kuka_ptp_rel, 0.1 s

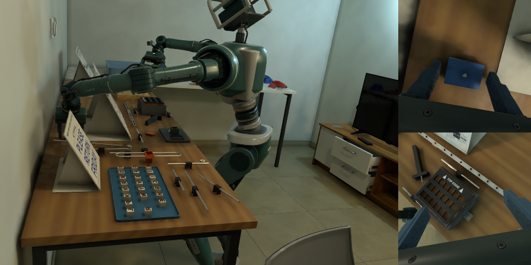R joints 96 36 -99 45 136 -86 -85, 606 -243 213, -2 64 -77, 100 3 1, 110. L joints 75 64 -92 65 108 -60 -54, 536 459 25, 23 -26 -94, -75 -66 0, 68. Torso joints 351. Base. Camera -417 1517 509, 34 -89 -30, -91 -39 11

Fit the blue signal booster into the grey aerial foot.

L: GRIP(27.5)
